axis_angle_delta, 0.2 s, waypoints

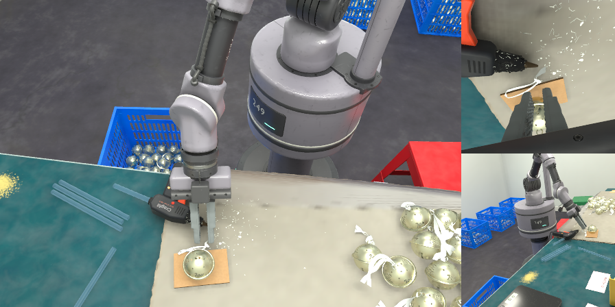R 511 221 46, 30 42 -86, -82 58 0, 16. Camera 646 492 744, -35 -47 -81, -80 60 0

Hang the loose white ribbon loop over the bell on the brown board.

position: 0.1 0.3 -0.2; rotation: 0.81 -0.57 0.08 0.3
